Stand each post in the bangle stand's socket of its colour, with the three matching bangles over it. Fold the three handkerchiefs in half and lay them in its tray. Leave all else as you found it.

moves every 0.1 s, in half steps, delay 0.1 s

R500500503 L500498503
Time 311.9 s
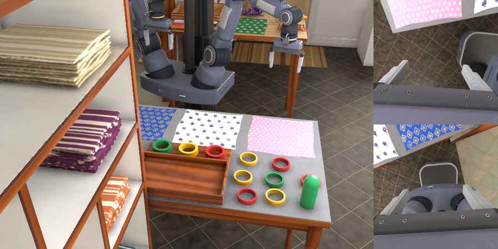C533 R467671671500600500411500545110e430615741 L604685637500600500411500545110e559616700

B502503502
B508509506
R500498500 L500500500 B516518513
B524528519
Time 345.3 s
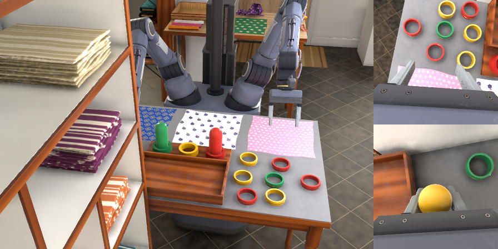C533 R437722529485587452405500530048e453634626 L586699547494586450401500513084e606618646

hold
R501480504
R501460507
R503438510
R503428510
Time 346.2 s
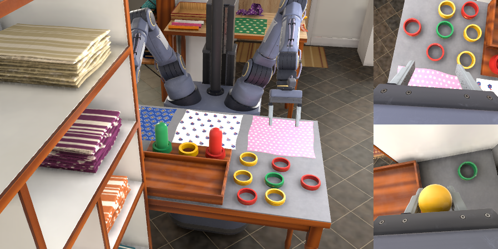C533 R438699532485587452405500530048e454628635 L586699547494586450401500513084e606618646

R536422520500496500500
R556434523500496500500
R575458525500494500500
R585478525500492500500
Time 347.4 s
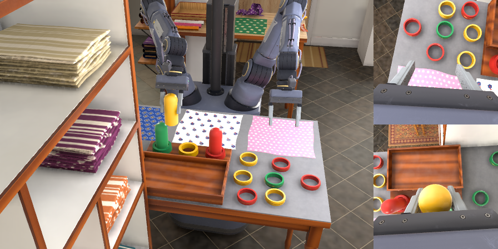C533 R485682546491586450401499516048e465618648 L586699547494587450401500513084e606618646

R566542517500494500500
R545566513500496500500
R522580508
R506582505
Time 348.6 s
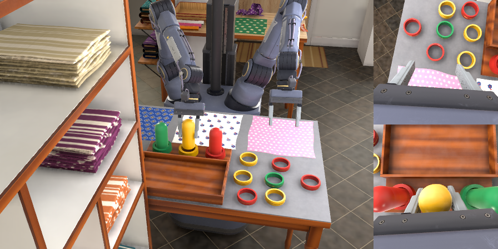C533 R498711549493587451401500512048e475621640 L586699547494586450401500513084e606618646

hold
R497502502
R497506502
R497508502
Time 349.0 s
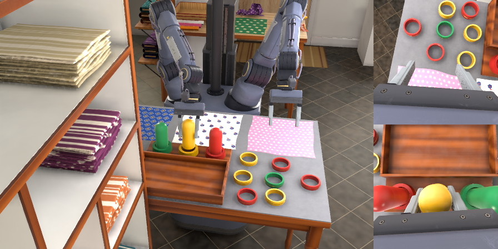C533 R498712549494587451401500512048e475621640 L586699547494586450401500513084e606618646

R498506501
R498506501
R500506503
R500506503
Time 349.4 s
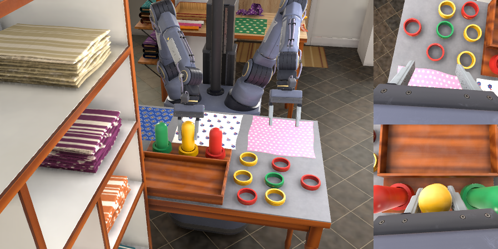C533 R498714549493587451401499512048e475621639 L586699547494586450401500513084e606618646

R500506503
R500508503
R500508503
R500508503
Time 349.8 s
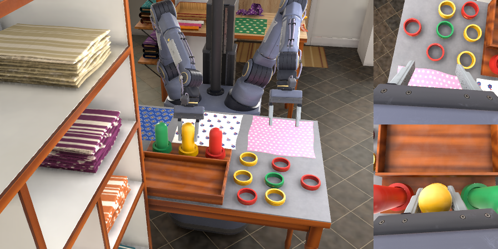C533 R498716549494587450401500512048e476622638 L586699547494586450401500513084e606618646

R498506501
R498506501
R500506503
R500508503
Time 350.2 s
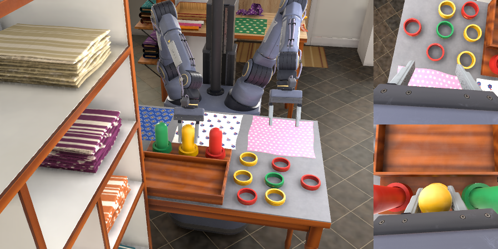C533 R498718549494587451401500512048e477622637 L586699547494586450401500513084e606618646

R500506503
R498498501
hold
hold
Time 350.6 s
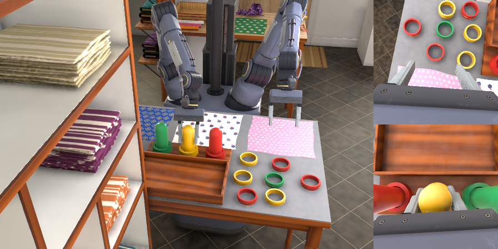C533 R498718549494587451401500512048e477622637 L586699547494587450401500513084e606618646

R500498503
hold
hold
R500498503500500500522
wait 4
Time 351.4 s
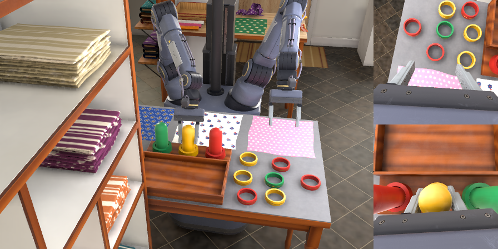C533 R498718549493587451401499512050e477622637 L586699547494586450401500513084e606618646

hold
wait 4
R497500502
hold
hold
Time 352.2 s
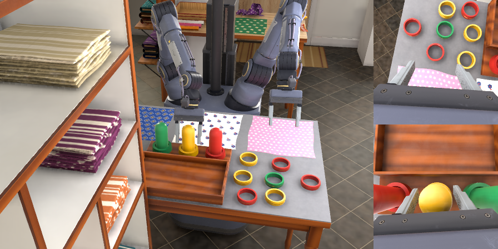C533 R498718549493587451401499512070e477622637 L586699547494586450401500513084e606618646

R498498501
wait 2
R501488507 L498502501
R501472517 L498510497
R502454529 L498518494
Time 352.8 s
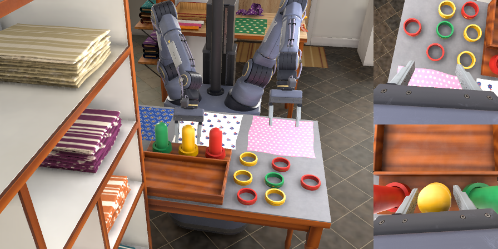C533 R498717549493587451401499512070e476622638 L586699547494586450401500513084e606618646

R504442535 L499522493
R504434540 L498524491
R503424546500500500514 L497526490
R486430547499502498500 L496530488
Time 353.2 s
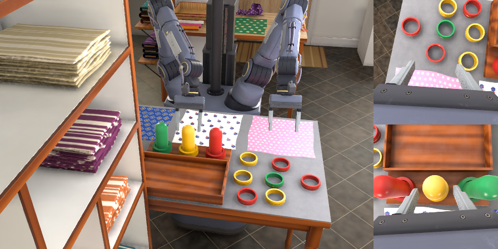C533 R498706556493587450401499512070e472618647 L586704545494587450401500512084e606618642

R459444545500504500500 L497534487
R433466537500508500500 L496538485
R417484529500510500500 L498538484
R406496525500510500500 L496540482
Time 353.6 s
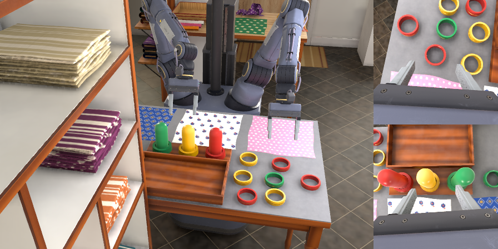C533 R491694564492586450401500515084e464616660 L585712542494587450401500513084e606620635

R409498523500510500500 L496538482
R409500523500510500500 L496538482
R410502524500510500500 L499536483
R410508522500510500500 L498532484
